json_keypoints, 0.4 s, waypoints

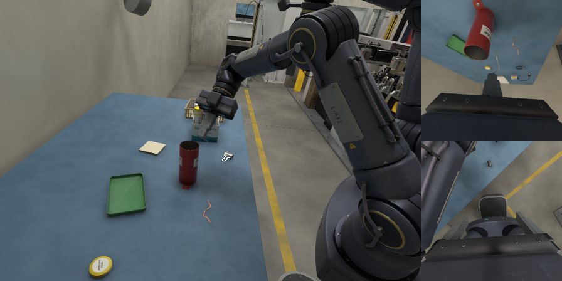R 377 -2 382, 0 0 -100, 0 -100 0, 110. L 527 206 191, -9 70 -71, -98 -18 -5, 0. Camera 162 660 504, 51 -70 -50, -77 -63 9
{"right": {"points": [377.5, -2.2, 502.3, 377.3, 62.7, 382.2, 377.4, -67.3, 382.3]}, "left": {"points": [537.7, 122.4, 276.2, 517.2, 204.1, 190.2, 536.8, 207.7, 191.3]}}

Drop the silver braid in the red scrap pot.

{"right": {"points": [377.8, -2.2, 502.1, 377.6, 62.7, 382.1, 377.7, -67.3, 382.2]}, "left": {"points": [569.3, 125.8, 268.7, 550.4, 225.5, 203.8, 570.2, 227.8, 204.7]}}
